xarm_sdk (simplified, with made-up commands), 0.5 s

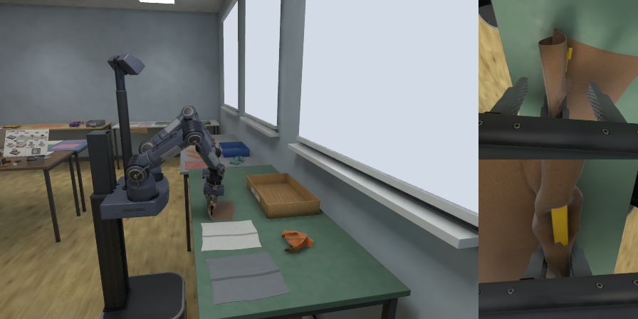R 418 -91 33, -15 15 -98, -99 -1 15, 26. L 423 4 85, -13 -30 -94, 99 2 -14, 80. Base. Camera 313 -1622 688, 17 95 -25, 99 -17 0
right.set_servo_cartesian([417.9, -90.7, 32.9, 171.2, 8.5, -91.0])
right.set_gripper_position(201)
left.set_servo_cartesian([423.4, 4.1, 85.1, -171.5, 17.2, 93.4])
left.set_gripper_position(621)
base.move(0.0, 0.0, 0.0)

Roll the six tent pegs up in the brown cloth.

right.set_servo_cartesian([415.1, -92.1, 32.6, 153.4, 7.8, -93.4])
right.set_gripper_position(172)
left.set_servo_cartesian([413.4, 2.0, 84.9, -185.3, 16.8, 89.3])
base.move(0.0, -0.1, 0.0)
